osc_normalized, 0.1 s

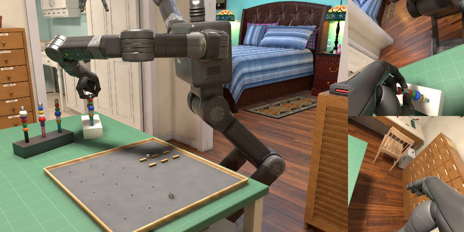R 418 -371 478, 0 0 -100, 100 0 0, 96, tips 15 -12 123, 21 106 124, 4 106 125, -13 107 122, -28 104 102. L 476 106 141, 0 -1 -100, 72 69 0, 2, tips 18 -34 106, 19 -58 108, 6 -45 62, -10 -42 56, -22 -42 51. Base. Camera 479 1350 423, -24 -93 -28, -97 26 -1

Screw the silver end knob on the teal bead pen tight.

[-0.001, -0.003, 0.000, 0.000, 0.000, 0.000, -1.00, 0.000, 0.000, 0.000, 0.000, 0.000, 0.000, 0.000, 0.000, 0.000, 0.000, 0.000, 0.000, 0.000, 0.000, 0.000, -0.006, -0.002, 0.000, 0.001, 0.002, -0.254, 0.99, 0.000, 0.000, 0.000, 0.000, 0.000, 0.000, 0.000, 0.000, 0.000, 0.000, 0.000, 0.000, 0.000, 0.000, 0.000, 0.000, 0.000, 0.000]
